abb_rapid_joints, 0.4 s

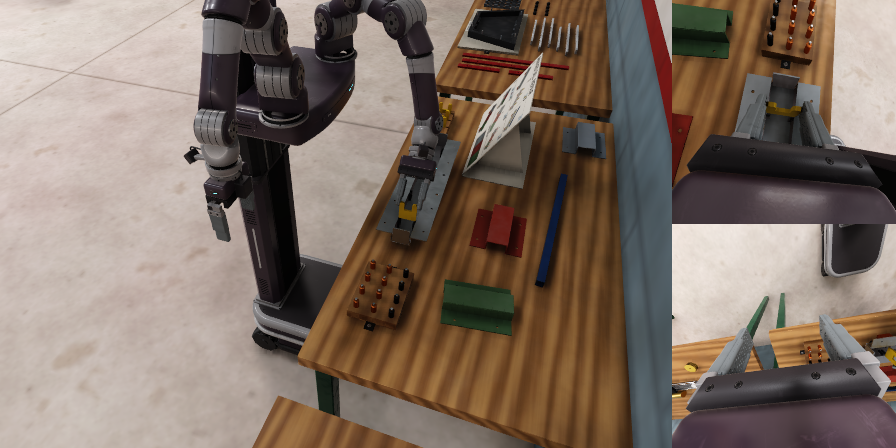R joints 82 29 -7 122 0 35 -82, 113 -544 1168, 0 -1 -100, 0 100 -1, 94. L joints -31 50 36 76 101 38 26, 406 -174 997, 0 -70 -71, -100 0 0, 47. Torso joints 899. Base. Camera 601 -1171 1855, -28 68 -68, 93 36 -2
T_ROB_R: MoveAbsJ [81.6,29.4,-6.7,122.2,0.2,34.6,-81.8], vmax, fine, tool0;
T_ROB_R: g_MoveTo 94.0;
T_ROB_L: MoveAbsJ [-30.7,49.6,35.9,76.0,101.0,37.8,25.9], vmax, fine, tool0;
T_ROB_L: g_MoveTo 47.4;
Set_torso [899.2];
Set_base [0.0,0.0,0.0];

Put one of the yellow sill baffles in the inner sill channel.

T_ROB_L: MoveAbsJ [-30.7,53.2,36.4,73.0,102.4,38.0,24.3], vmax, fine, tool0;
T_ROB_L: g_MoveTo 37.5;
Set_base [0.0,0.1,0.0];
